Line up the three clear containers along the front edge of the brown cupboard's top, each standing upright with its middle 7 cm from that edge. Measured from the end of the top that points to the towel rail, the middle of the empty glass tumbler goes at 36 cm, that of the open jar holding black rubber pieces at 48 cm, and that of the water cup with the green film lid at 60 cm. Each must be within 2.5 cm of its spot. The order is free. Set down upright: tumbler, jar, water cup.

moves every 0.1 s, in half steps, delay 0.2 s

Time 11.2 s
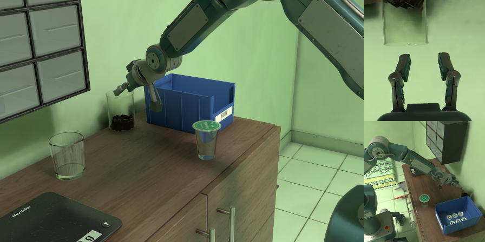C521 R459585522441559555432500427036

R469518526
R461524534
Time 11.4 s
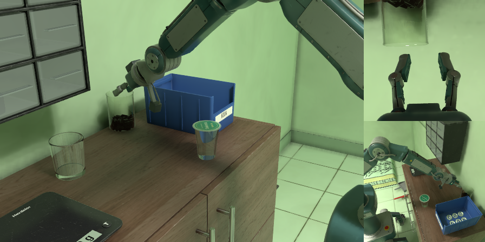C521 R458586523441559555432500427036

R465528533
R471526527
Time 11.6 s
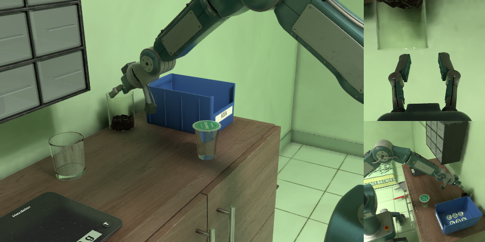C521 R454589526441559555432500427036

R478520521
R485514514
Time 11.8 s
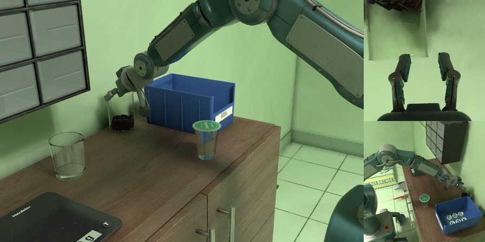C521 R450592530441559555432500427036

R496506507
hold
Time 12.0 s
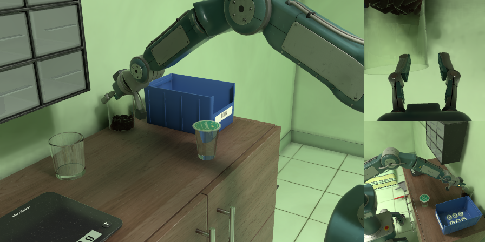C521 R448595532441559555432500427036

hold
hold
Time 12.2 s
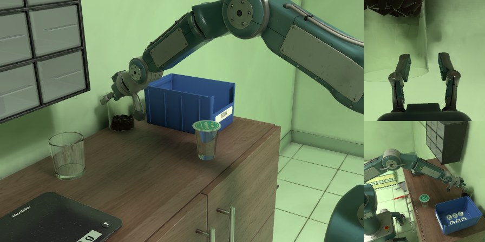C521 R447595533441559555432500427036

R501496499500500500464
hold
hold
